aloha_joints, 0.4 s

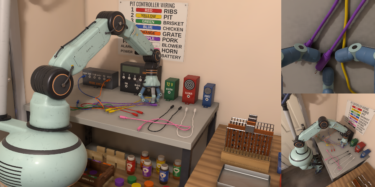R joints 15 42 76 -7 61 -45, 515 -179 2, -18 -11 -98, 81 55 -21, 26, tips 0 -21 133, 19 9 131, -18 11 132. Torso joints 237. Base. Camera -883 -749 529, 87 39 -30, 42 -91 4
[0.256, 0.728, 1.331, -0.126, 1.069, -0.780, 0.18, 0.000, -0.021, 0.133, 0.019, 0.009, 0.131, -0.018, 0.011, 0.132, 0.237, 0.000, 0.000, 0.000]

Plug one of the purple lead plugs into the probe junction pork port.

[0.256, 0.729, 1.331, -0.130, 1.069, -0.777, 0.14, 0.000, -0.016, 0.133, 0.019, 0.011, 0.133, -0.014, 0.009, 0.132, 0.236, 0.000, 0.000, 0.000]
